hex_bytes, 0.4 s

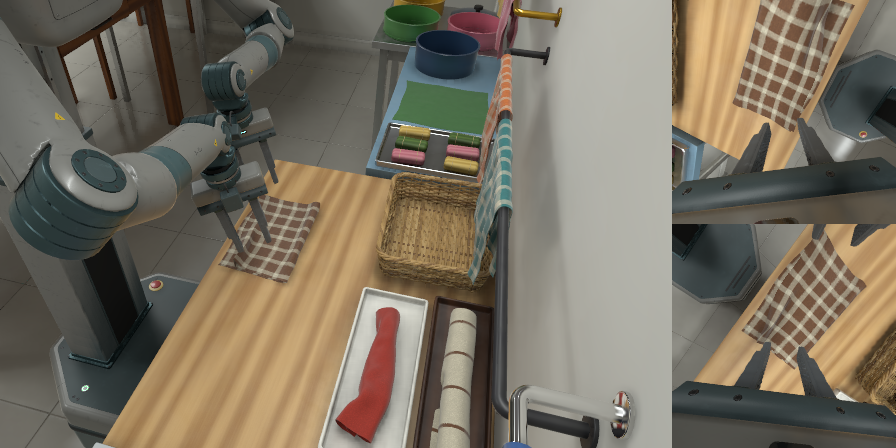R -146 725 757, 22 97 6, 94 -23 27, 47. L -148 725 953, 22 97 6, -94 23 -26, 48. Base. Camera 1616, 2 67 75, 100 -3 0

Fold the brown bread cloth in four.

79997B86192B85158DA198628577FE6EE7AA58BA06800800800
